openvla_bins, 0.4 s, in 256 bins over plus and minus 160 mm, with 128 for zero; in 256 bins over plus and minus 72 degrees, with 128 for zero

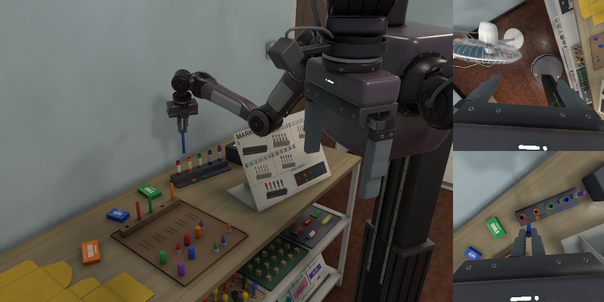R -171 -85 1533, -6 80 60, 94 -15 29, 10. L 138 15 486, 1 90 44, -34 -41 84, 110. Base. Camera 1647, -1 -90 -44

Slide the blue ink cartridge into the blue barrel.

190 108 189 128 178 153 1 128 128 128 128 128 128 255 128 128 128
